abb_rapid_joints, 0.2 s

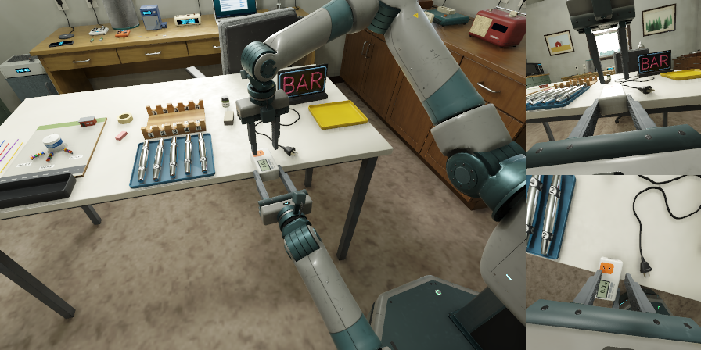R joints -5 126 -5 103 119 -76 98, 445 -595 69, -4 -9 -100, -100 -2 4, 54. L joints 61 -21 -78 71 83 -14 154, 456 -538 19, -4 -100 -2, -100 4 0, 59. Torso joints 386. Camera 646 20 558, -22 -70 -68, -94 33 -4
T_ROB_R: MoveAbsJ [-4.7,126.0,-5.1,103.1,118.9,-76.4,98.3], vmax, fine, tool0;
T_ROB_R: g_MoveTo 53.8;
T_ROB_L: MoveAbsJ [61.4,-21.5,-77.8,70.8,83.1,-13.7,153.9], vmax, fine, tool0;
T_ROB_L: g_MoveTo 59.4;
Set_torso [385.7];

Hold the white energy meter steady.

T_ROB_R: MoveAbsJ [-2.5,118.3,-4.9,91.9,127.7,-90.4,77.7], vmax, fine, tool0;
T_ROB_L: MoveAbsJ [61.6,-21.5,-77.9,70.8,81.3,-13.7,156.0], vmax, fine, tool0;
T_ROB_L: g_MoveTo 49.4;
